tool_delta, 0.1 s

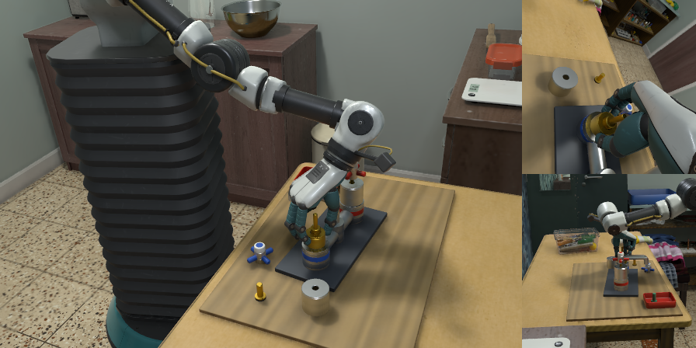R 62 594 798, 0 100 0, -92 0 -39, 30, tips 16 24 125, 24 69 125, 7 69 125, -10 43 56, -22 42 51. Base. Camera 682, -3 50 87, 100 7 0

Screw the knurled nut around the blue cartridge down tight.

R500500500500500486486t500502500i500499500m500499500r500500500l501500501 B500500500
